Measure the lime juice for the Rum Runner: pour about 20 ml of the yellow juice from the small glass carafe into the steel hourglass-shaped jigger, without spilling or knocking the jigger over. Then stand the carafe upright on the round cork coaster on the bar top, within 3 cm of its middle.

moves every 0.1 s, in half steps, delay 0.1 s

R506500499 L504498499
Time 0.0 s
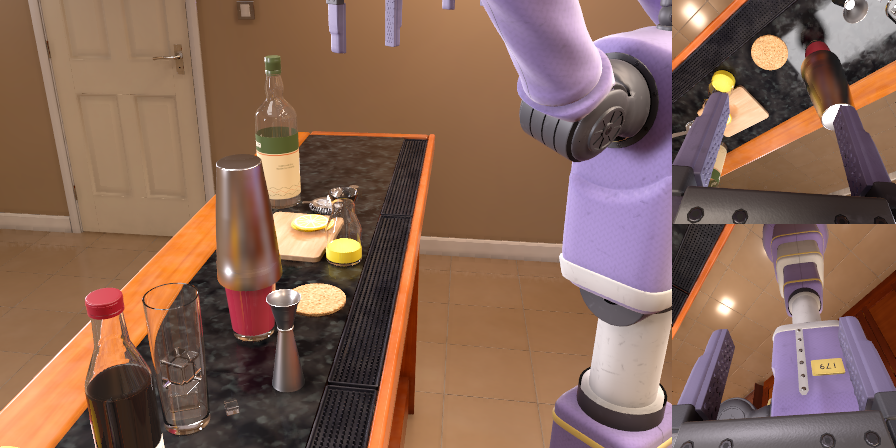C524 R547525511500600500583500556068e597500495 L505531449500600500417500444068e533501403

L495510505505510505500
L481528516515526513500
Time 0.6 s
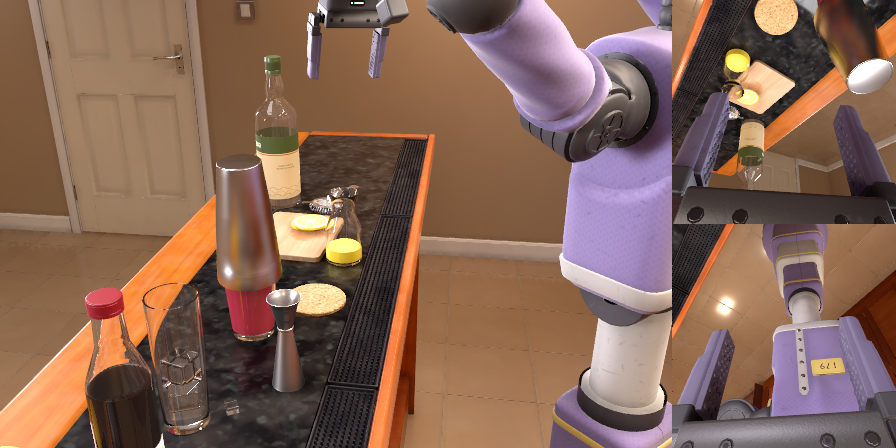C524 R547525510500600500583500556068e596500495 L498541456487597519403492476068e527510398

L478550543518564539500e468566482
L482548542515562544500
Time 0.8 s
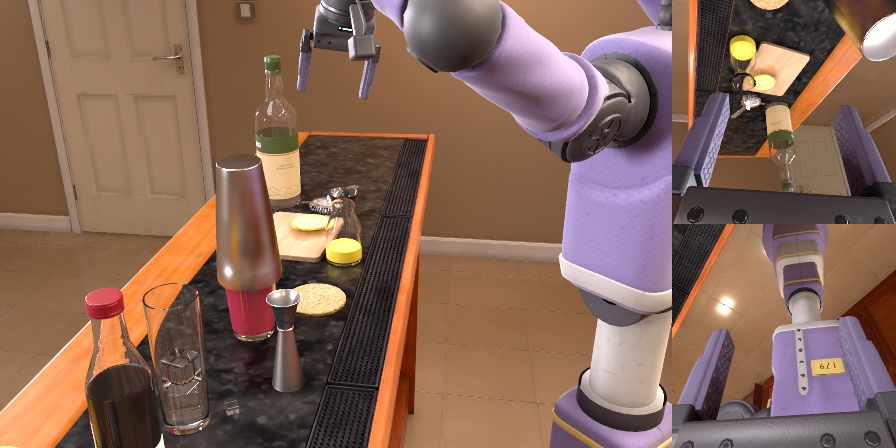C524 R546525511500600500583500556068e596500495 L494547461481593531402480499068e523517396

L486546544511560547500
L491546545508558549500
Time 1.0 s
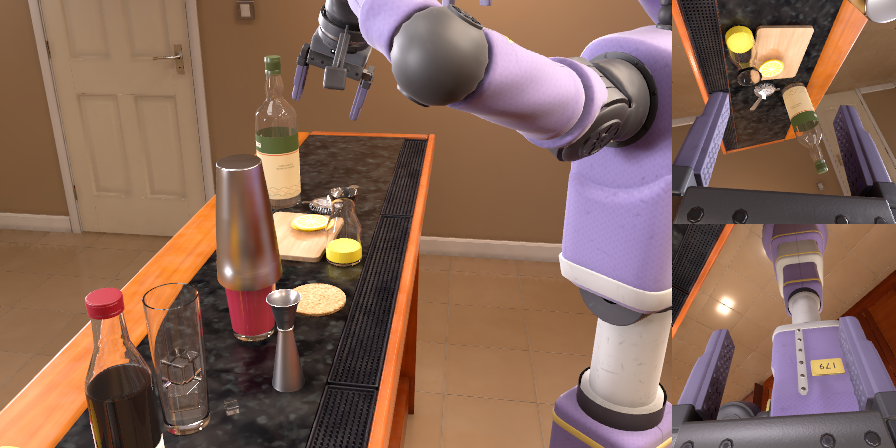C524 R547525511500600500583500556068e597499495 L492552466474587541409464520068e520524394

L493546546504556552500
L495546548503554555500
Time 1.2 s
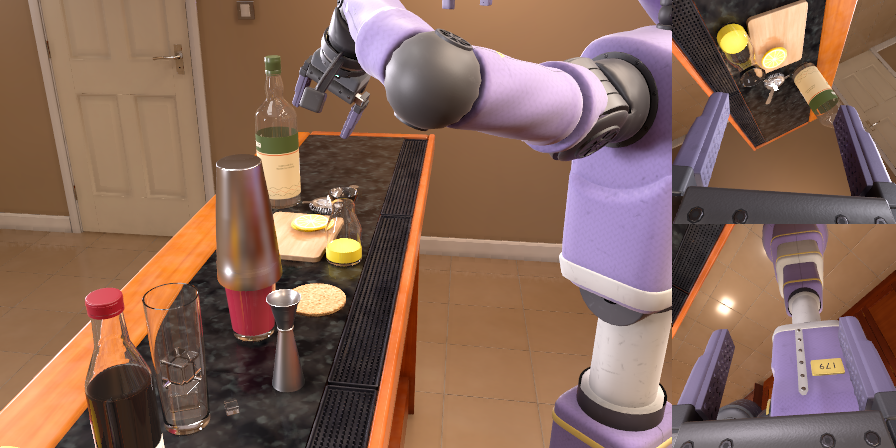C524 R547525511500600500583500556068e597500495 L491558471468581550424447537068e518529393

L499544547501550555500
L504544548497548558500
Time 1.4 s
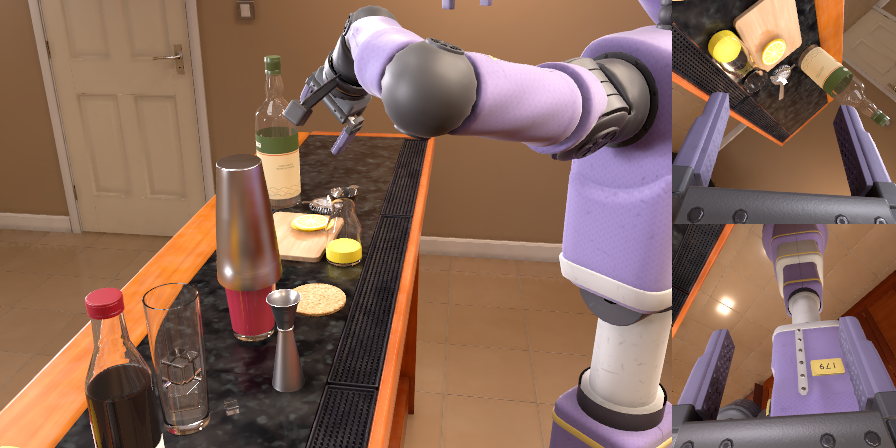C524 R547525511500600500583500556068e597500495 L490563477463573558445433550068e518531394

L506544550496546562500
L508544551497542564500
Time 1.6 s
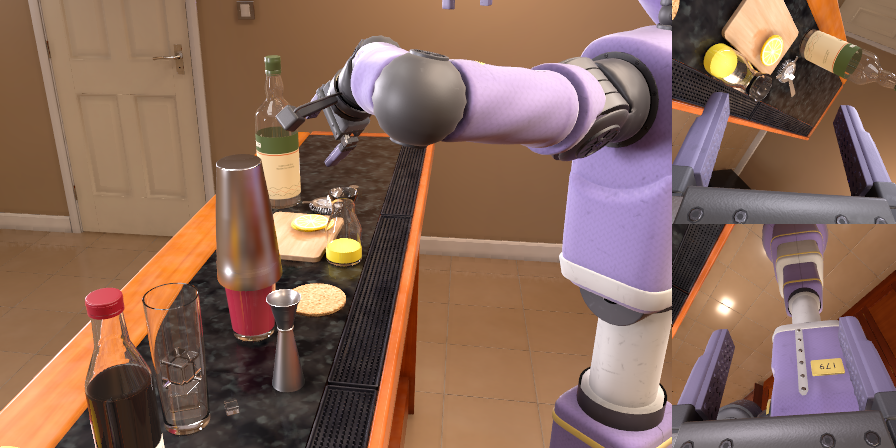C524 R547525511500600500583500556068e597500495 L490568482459564565472424558068e516534395

L510544551495538564500
L513544553491536567500
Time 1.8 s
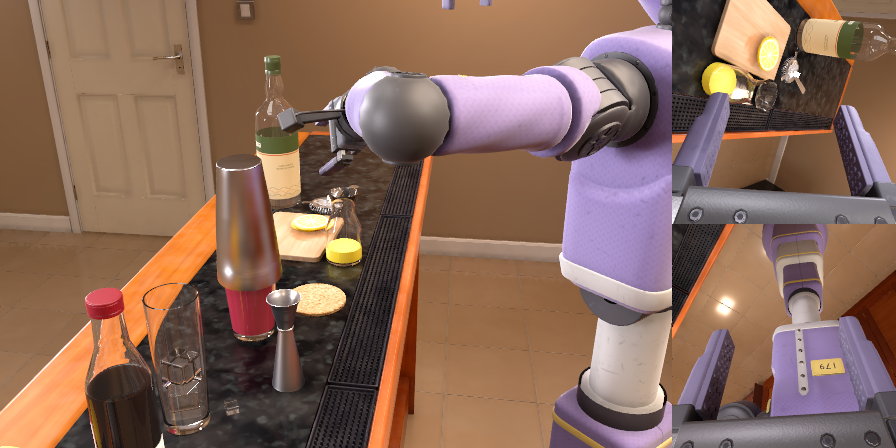C524 R547525511500600500583500556068e597500495 L491573488455554571500421561068e513539398

L515544554490532569500
L519544555490528571500
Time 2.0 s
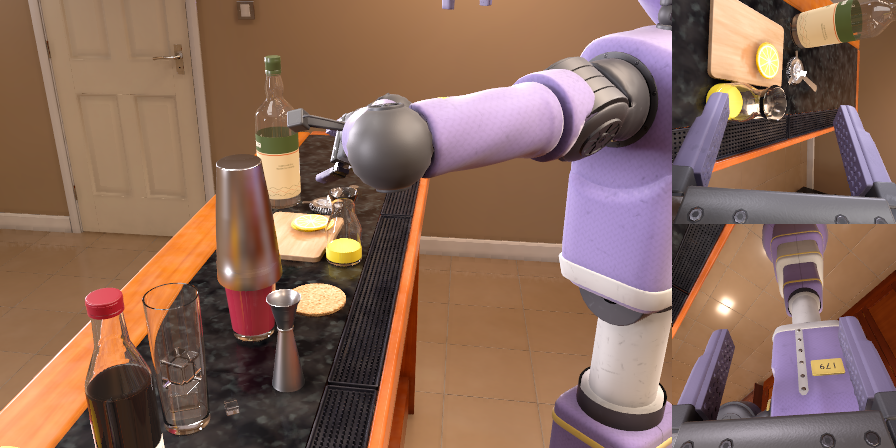C524 R547525511500600500583500556068e597500495 L492578494453545576529426561068e510547402

L522542557490524571500
L524544558488520572500
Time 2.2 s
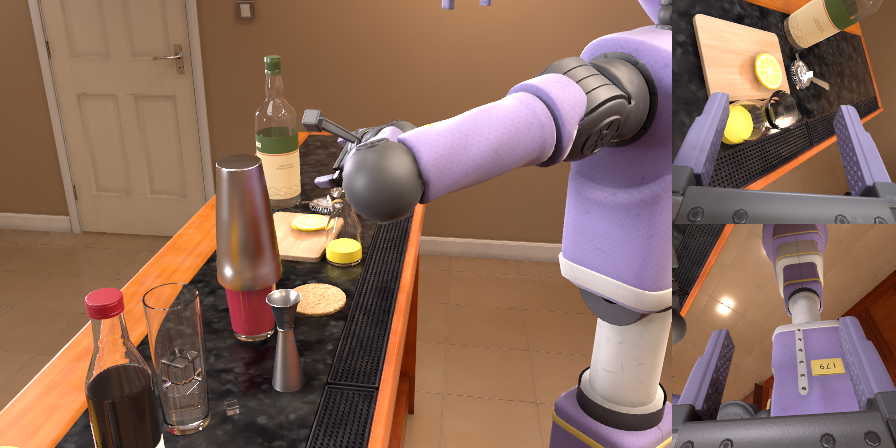C524 R547525511500600500583500556068e597499495 L494583501450534580553439559068e509557407

L526544558486516572500
L528542556486512572500
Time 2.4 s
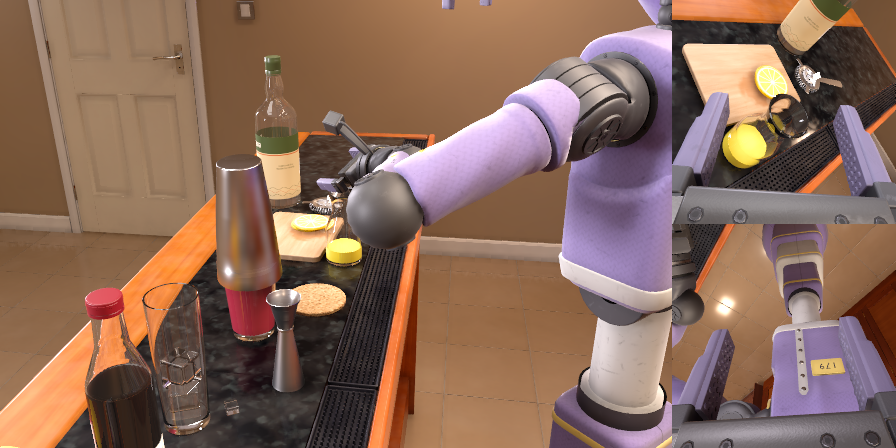C524 R547525511500600500583500556068e597499495 L497587508448523582571459557068e510567413

L526536550488510564500
L522528538490506549500
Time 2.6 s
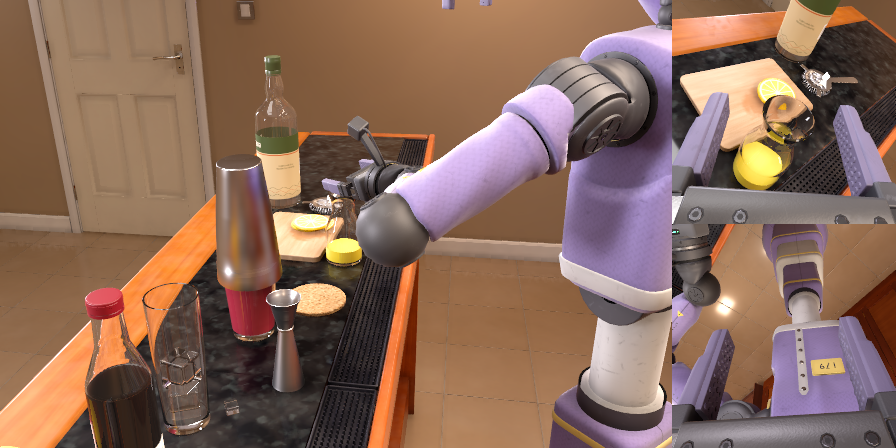C524 R547525511500600500583500556068e597499495 L500592514447512584582482555068e512576419

L515518524492502530500
L508508509496500513500
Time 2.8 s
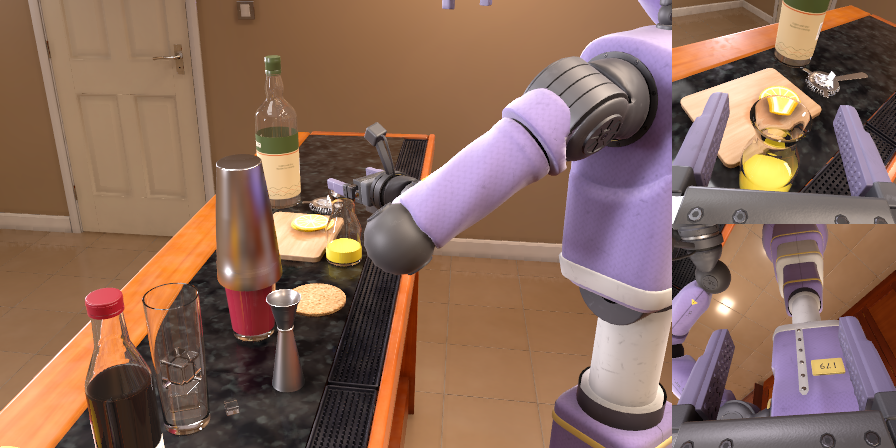C524 R547525511500600500583500556068e597499495 L502595518447506584584497553068e515581423

L504502499
hold
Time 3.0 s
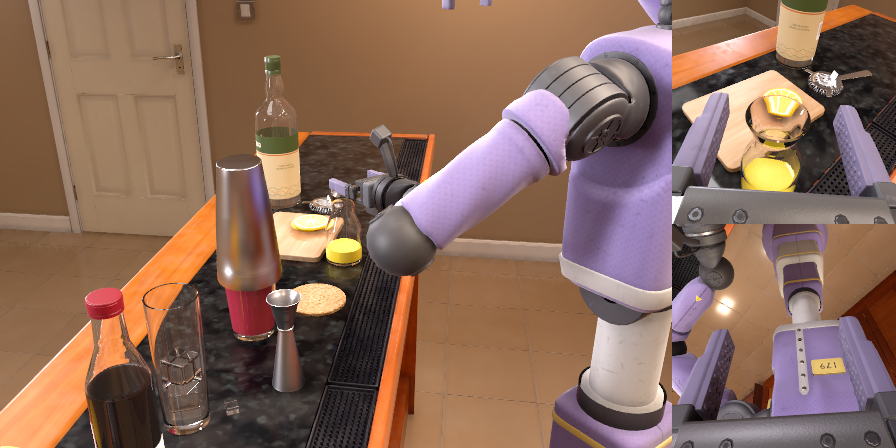C524 R547525511500600500583500556068e597499495 L502595519447505584585501553068e516582425

hold
hold
L504496499
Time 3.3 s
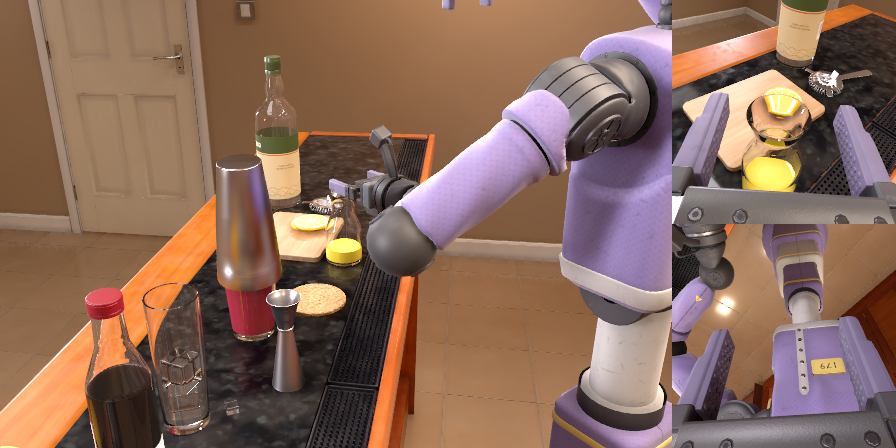C524 R547525511500600500583500556068e597499495 L502595518447505584585500553068e516582425

L506496499
hold
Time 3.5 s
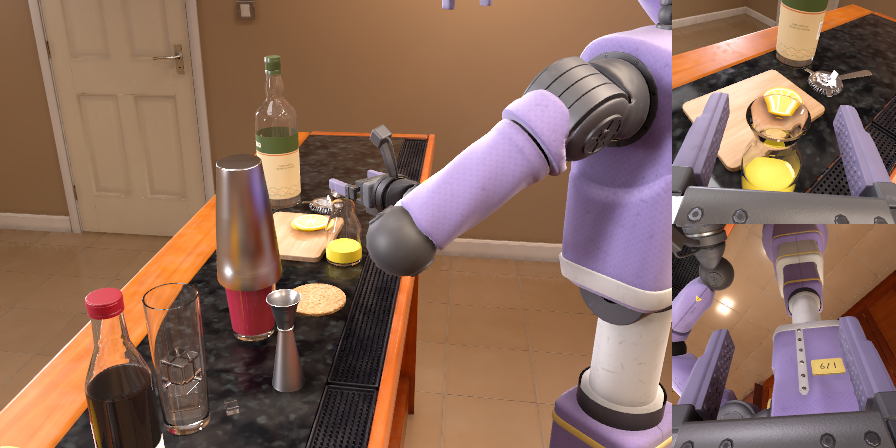C524 R547525511500600500583500556068e597500495 L502595518447505584585500553068e516582425

hold
L502502500
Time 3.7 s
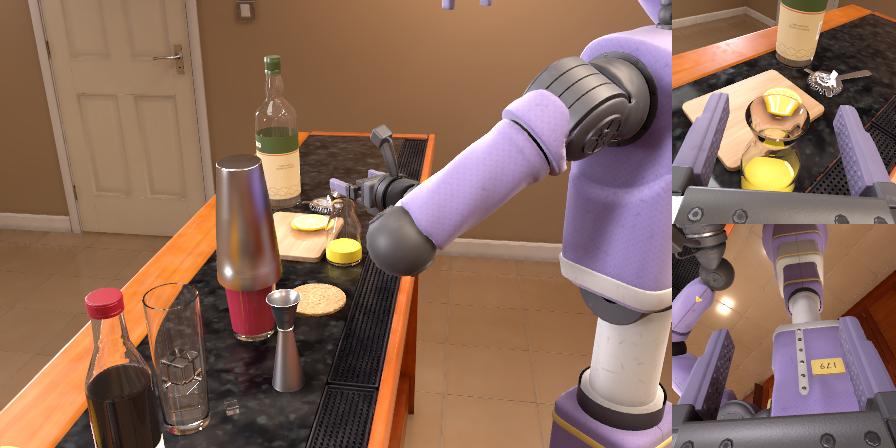C524 R547525511500600500583500556068e597500495 L502595518447506584585500553068e516582425

L497520507
L491538516
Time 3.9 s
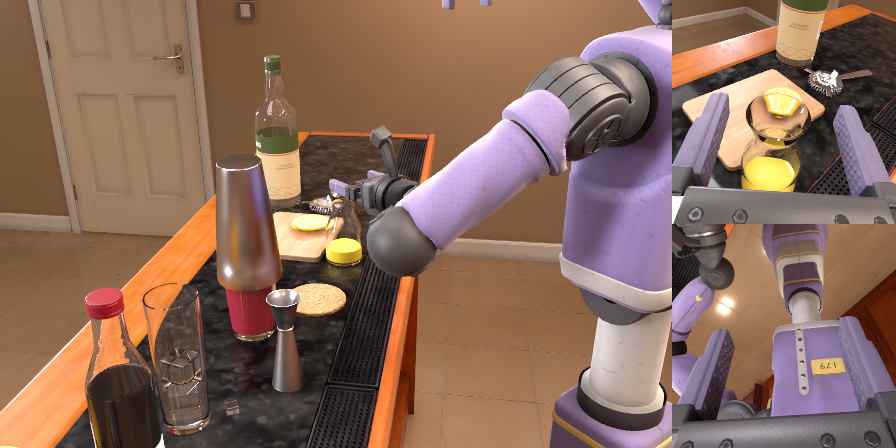C524 R547525511500600500583500556068e597499495 L502596519447505584584500554068e516582425

L487550525
L484552530
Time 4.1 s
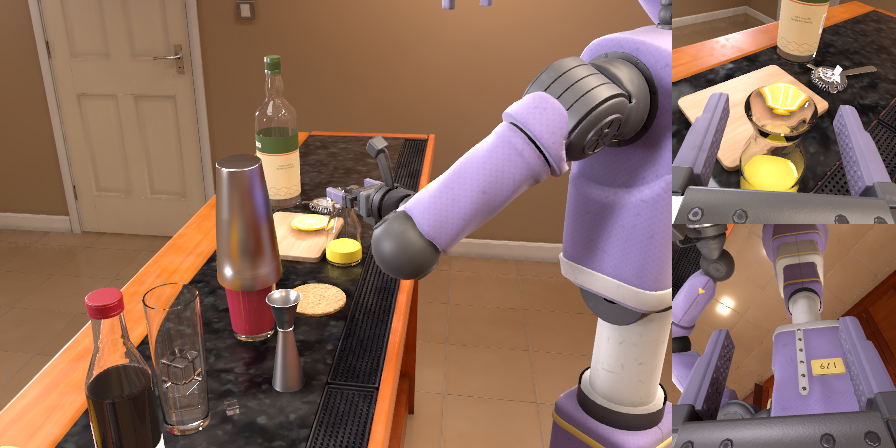C524 R547525511500600500583500556068e597500495 L500601521447505584584500554068e517584426

L485540526
L489526518
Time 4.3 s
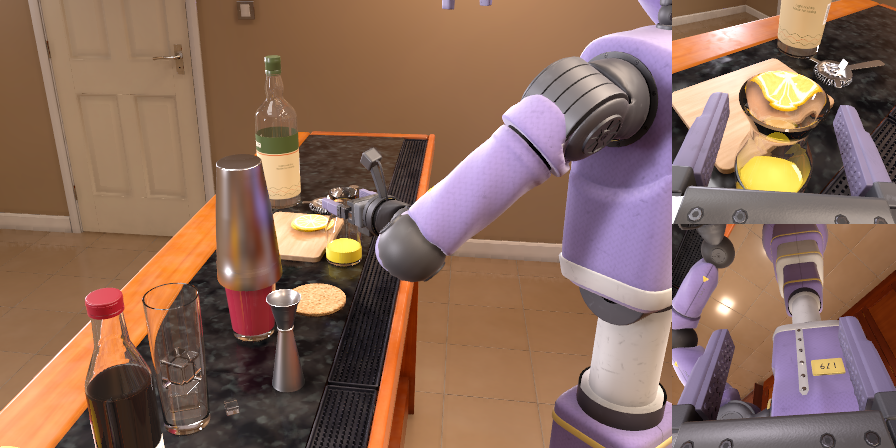C524 R547525511500600500583500556068e597500495 L498607525447505584584500553068e519587430

L493516514
L498508509
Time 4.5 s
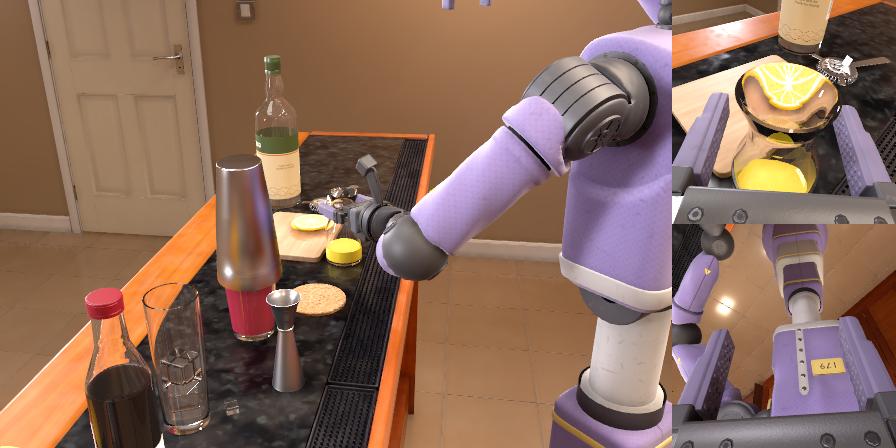C524 R547525511500600500583500556068e597499495 L497610527447505584585500553068e521588433

L501502504
hold
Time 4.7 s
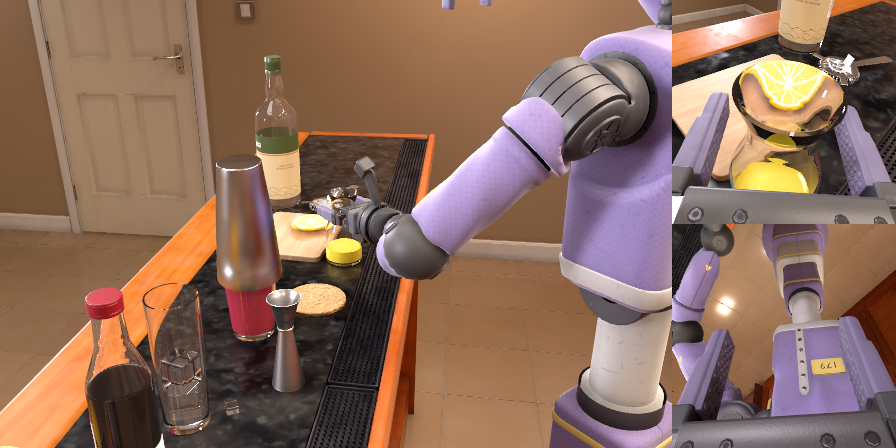C524 R547525511500600500583500556068e597499495 L496611528447505584585500553068e521589434

hold
L504496497500500500460
L504496497500500500460
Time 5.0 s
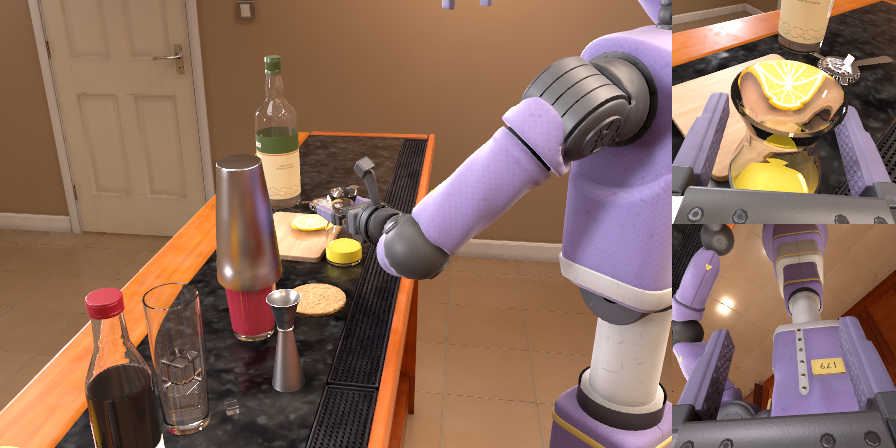C524 R547525511500600500583500556068e597499495 L496611528447505584585500553068e521589435

L502498500500500500460
L502498500500500500460
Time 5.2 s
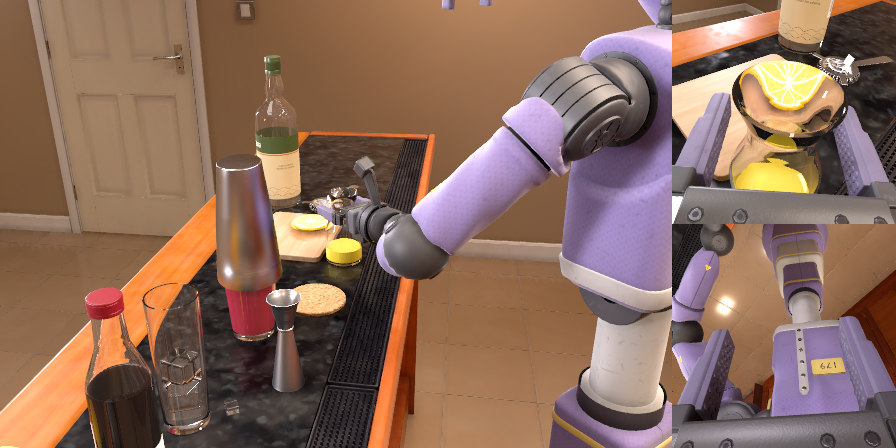C524 R547525511500600500583500556068e597499495 L496611528447506584585500553059e521589434

L504498499500500500460
L504498499500500500490
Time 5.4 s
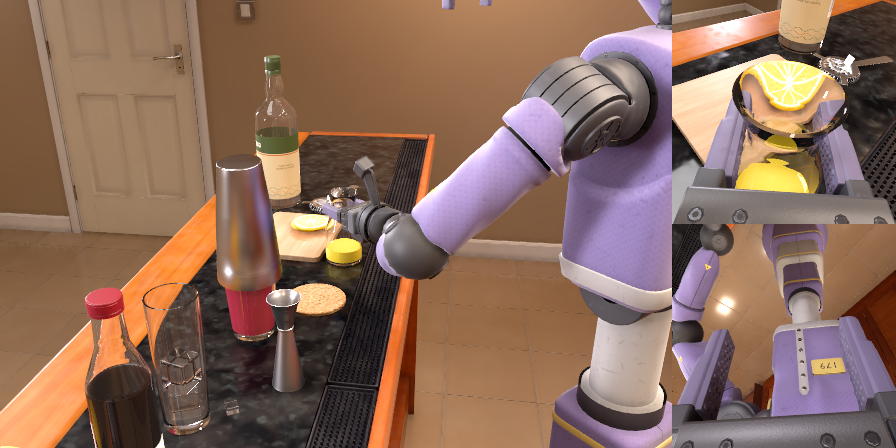C524 R547525511500600500583500556068e597499495 L496611528447506584585500553043e521589435

L504498499500500500490
L504498499500500500490
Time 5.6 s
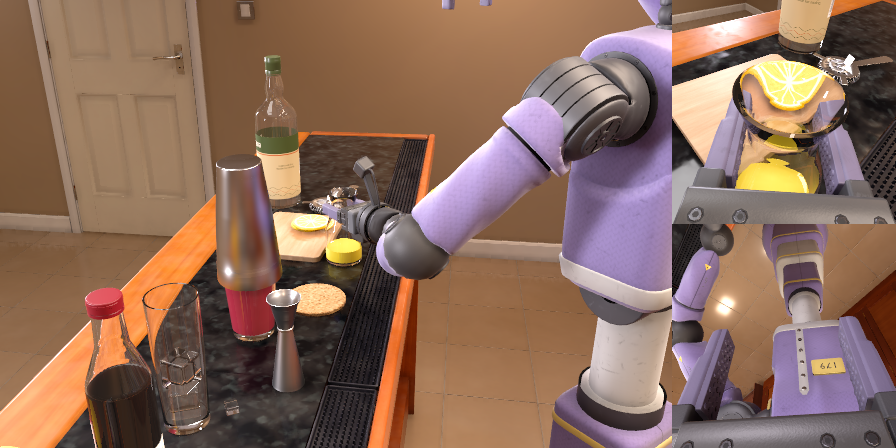C524 R547525511500600500583500556068e597499495 L496611528447506584584500553043e521589435

hold
hold
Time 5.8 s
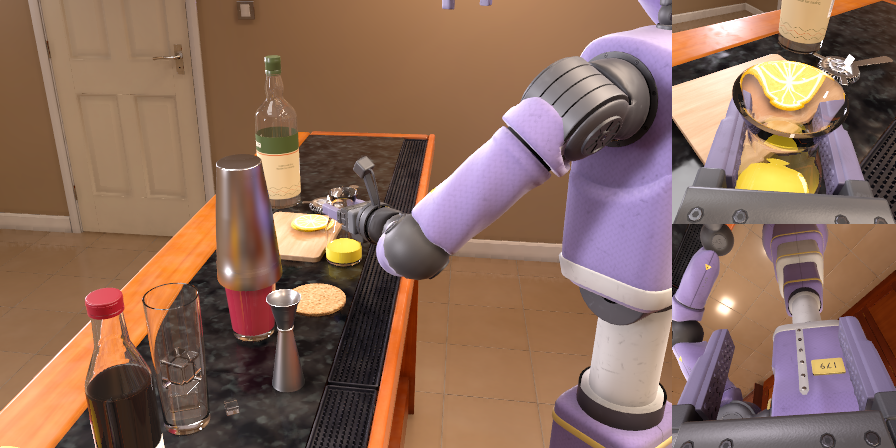C524 R547525511500600500583500556068e597499495 L496611528447506584584500553043e521589435

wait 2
L504482497
L506466491
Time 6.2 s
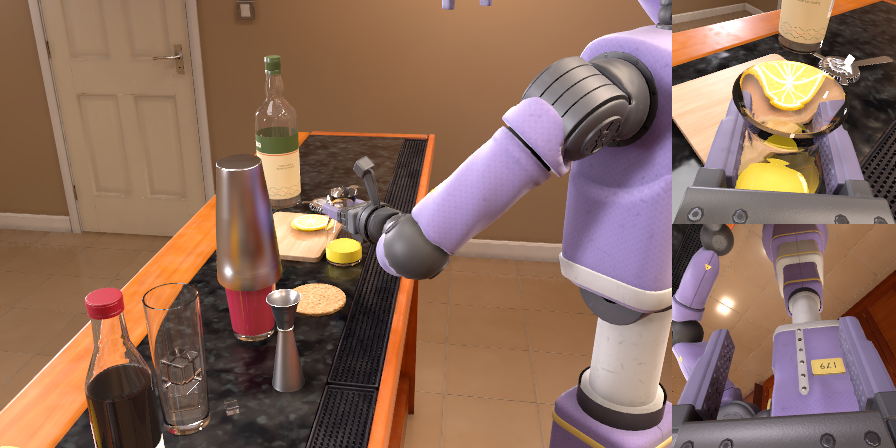C524 R547525511500600500583500556068e597499495 L496610528447506584585500553043e521589435

L510462459498498502500
L516466425495496505500
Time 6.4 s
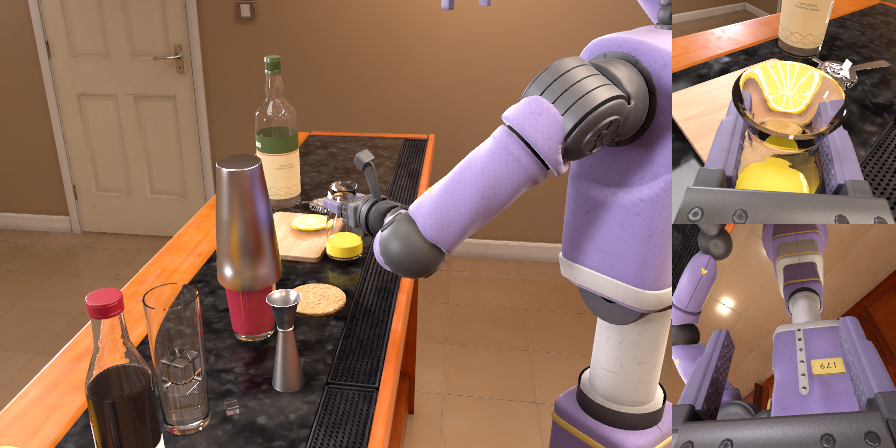C524 R547525511500600500583500556068e597499495 L497606526446506584584500554043e520587433

L519474404492494510500
L519484394488492513500e483460428
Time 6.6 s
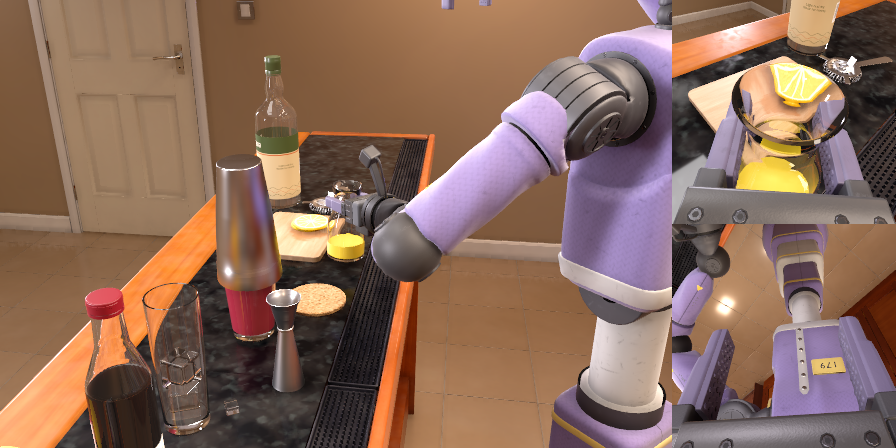C524 R547525511500600500583500556068e597499495 L498603516445508583583504555043e518584425

L517490392487490515500e486452431
L515492393485490515500
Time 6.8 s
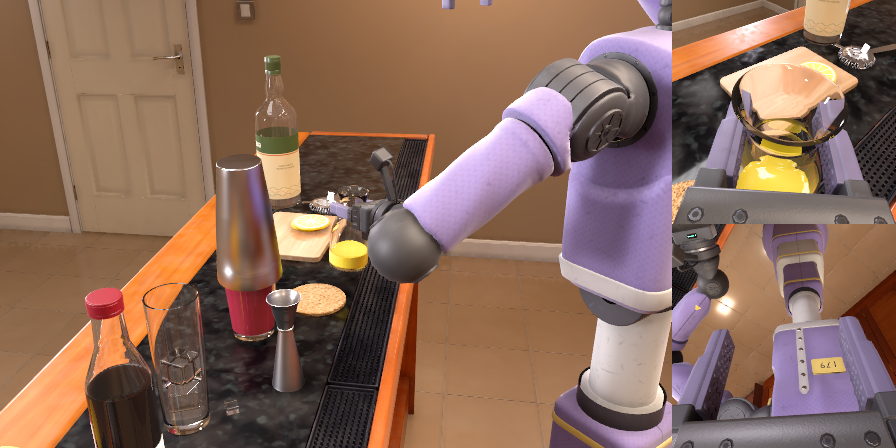C524 R547525510500600500583500556068e597500495 L500602504442509581581510557042e515580416

L515492393483490516500
L515494391483490518500
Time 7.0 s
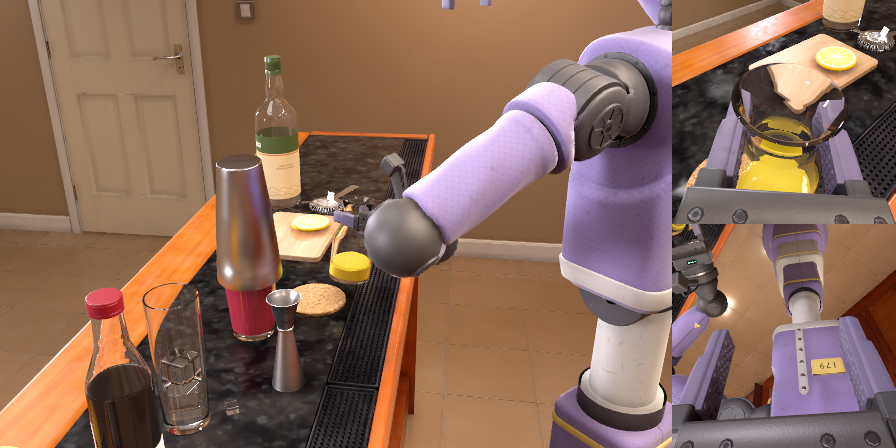C524 R547525511500600500583500556068e597500495 L501602492438511578578519559042e514574409

L512494389482490520500
L508494388478490521500
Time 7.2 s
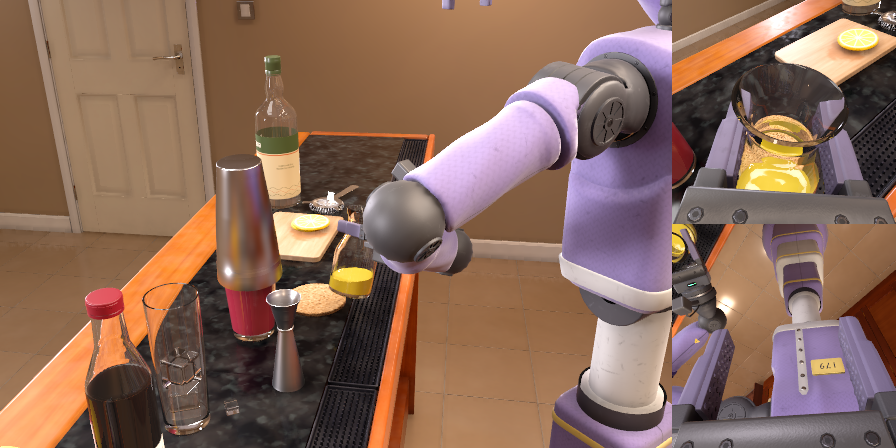C524 R547525511500600500583500556068e597500495 L502601479435512575575528560042e514566403

L506492389474488522500
L502492389474486522500
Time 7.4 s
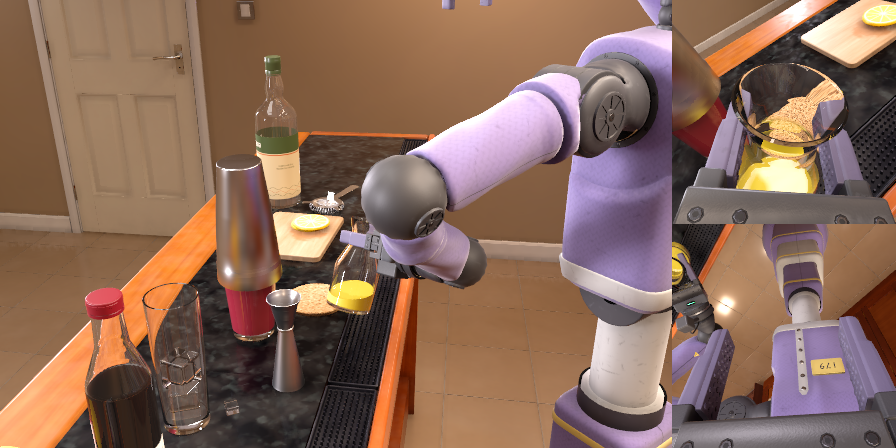C524 R547525510500600500583500556068e597500495 L502601467431514571570540560042e513558399

L498492388472486522500
L492490387468486525500
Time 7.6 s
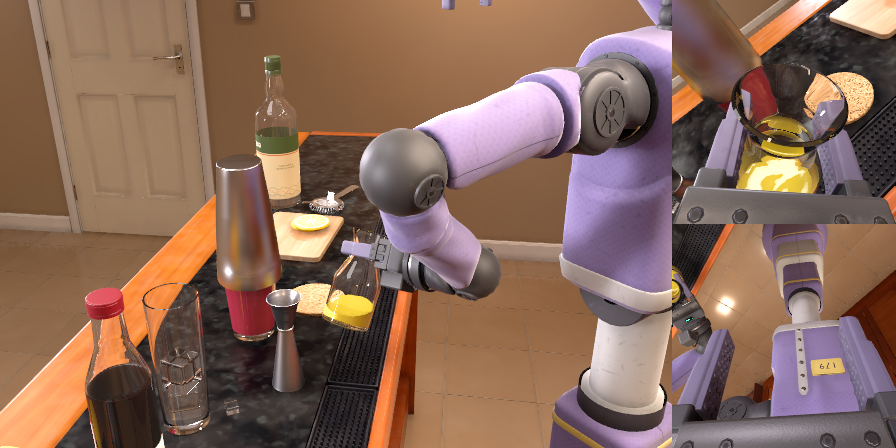C524 R547525511500600500583500556068e597500495 L502600455427515566563551558042e513552398

L481488387464484526500
L470488392460482524500
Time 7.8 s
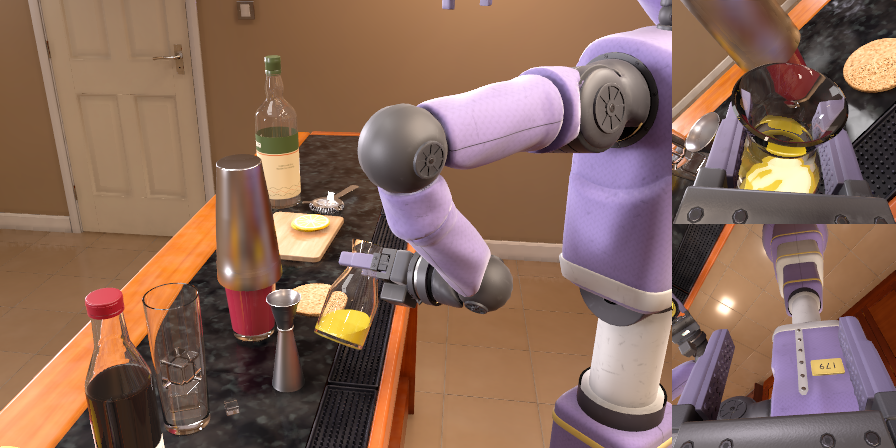C524 R547525511500600500583500556068e597500495 L500599442422516560555564554042e512546398

L452488402458480525500
L436486415458480523500
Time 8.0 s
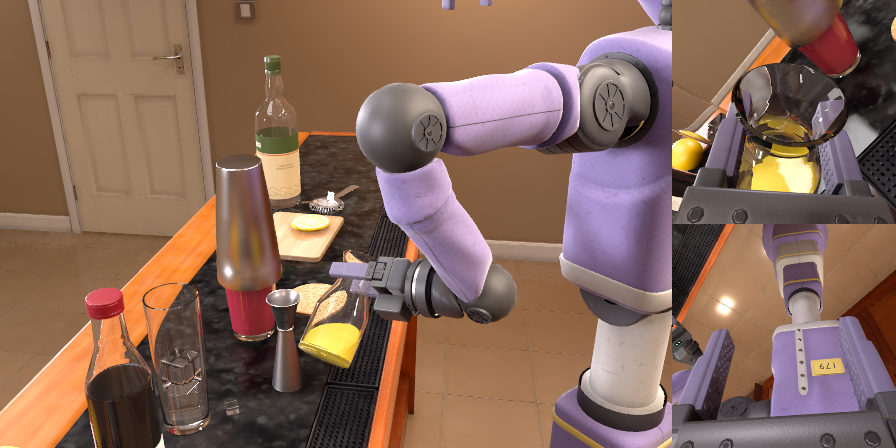C524 R547525510500600500583500556068e597500495 L496598431416517552545576547042e512541399

L424486438463480520500
L419490461470480514500
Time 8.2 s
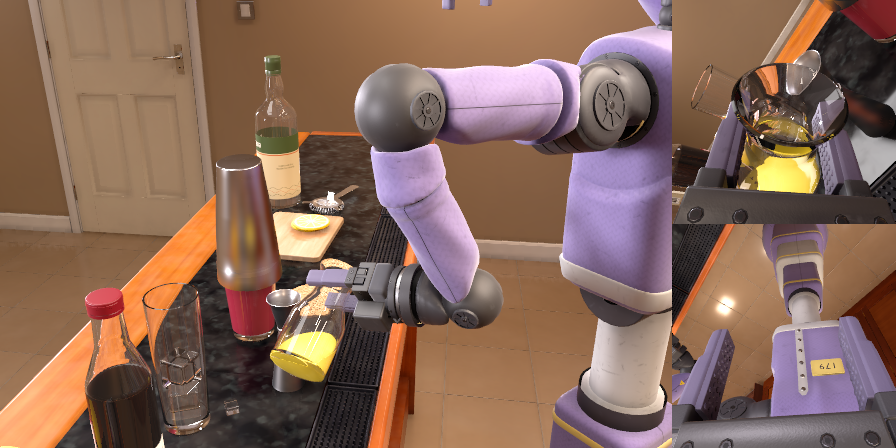C524 R547525510500600500583500556068e597500495 L487597423412518543535586537042e512537400

L433492481479484508500
L454494493487490505500
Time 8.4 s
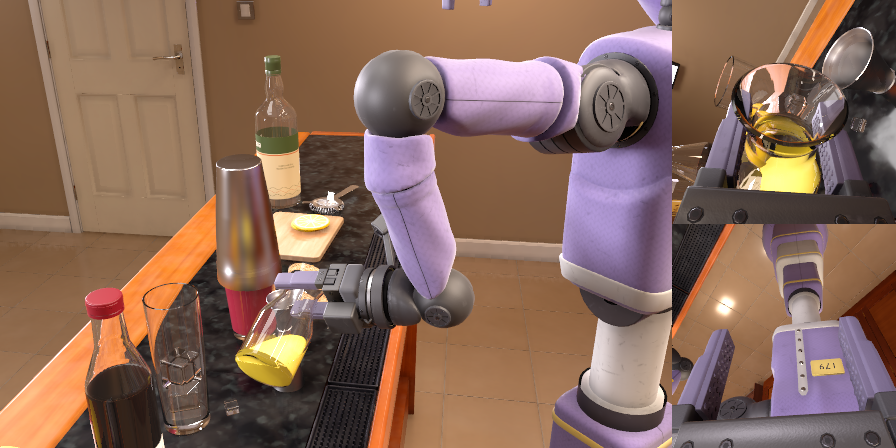C524 R547525511500600500583500556068e597500495 L478596420408517535529591531042e512534401

L471496498493494504500
L482496500
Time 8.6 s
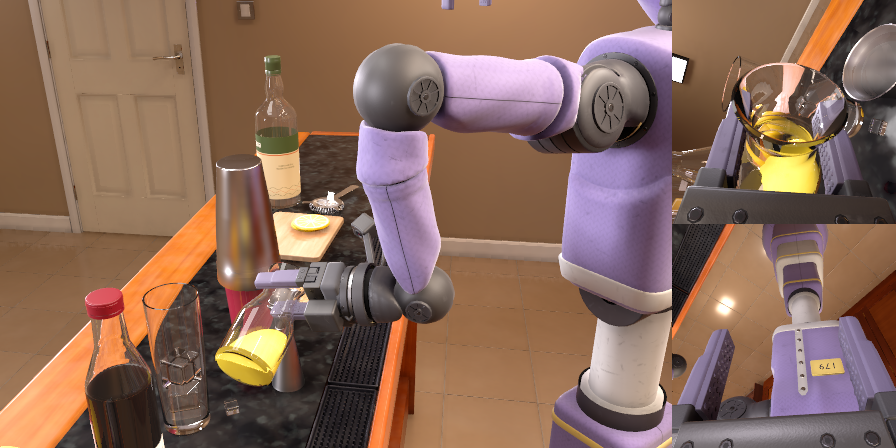C524 R547525511500600500583500556068e597500495 L473596420407517532527592528042e512533401

L488496500496498503500
L492496500
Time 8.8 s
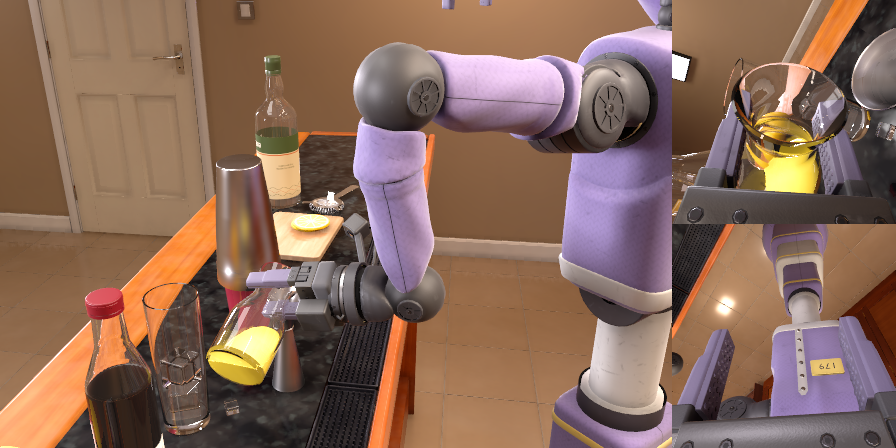C524 R547525511500600500583500556068e597500495 L471596420406517531526592528042e512532401

L496496501
hold
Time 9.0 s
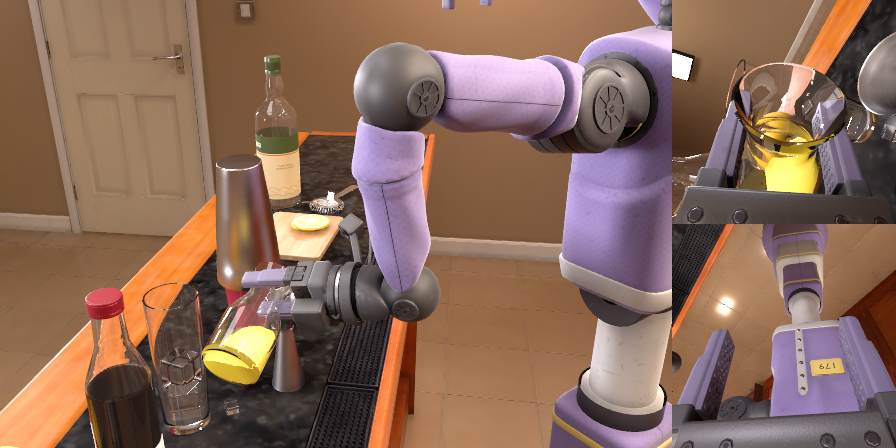C524 R547525511500600500583500556068e597500495 L470596420406517530525593527042e512532401

L504498499498500500500
hold
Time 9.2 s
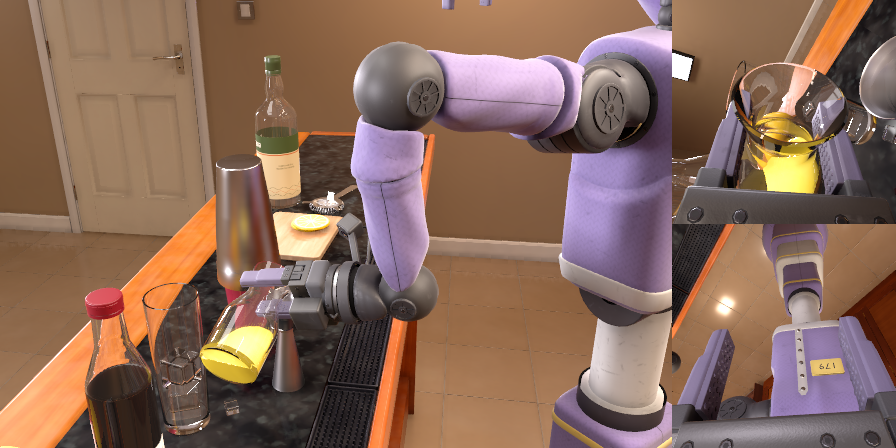C524 R547525511500600500583500556068e597500495 L470596420406517530525593527042e512532401

hold
hold
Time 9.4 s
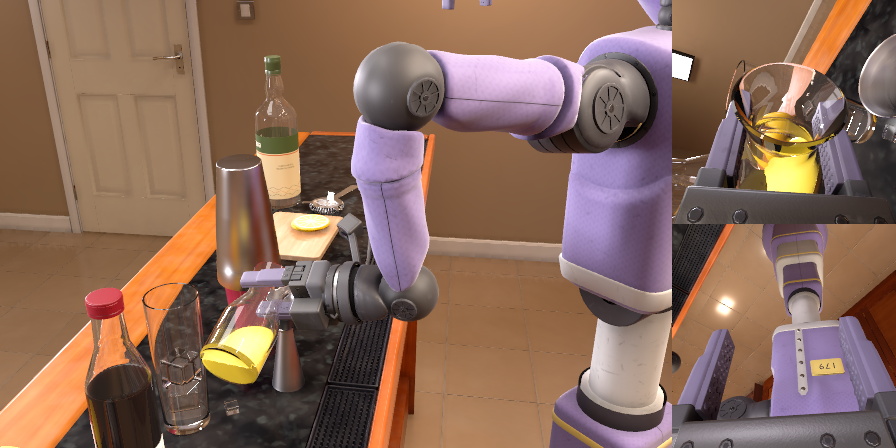C524 R547525511500600500583500556068e597500495 L470596420406517530526593527042e512532401

hold
hold
